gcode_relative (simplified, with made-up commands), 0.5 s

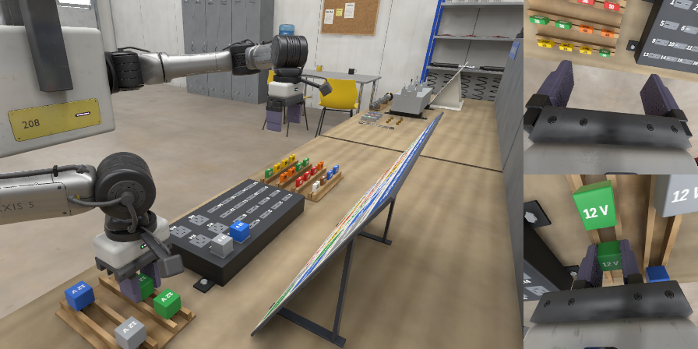R 565 -156 40, 0 0 -100, 1 -100 0, 27. L 532 342 194, 0 0 -100, 0 -100 0, 94. Base. Camera 928 -386 409, -49 77 -41, 84 55 3

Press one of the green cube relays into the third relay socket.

T1 G91 G1 X1.0 Y37.5 Z45.5 A0.0 B0.0 C0.0 S0.0
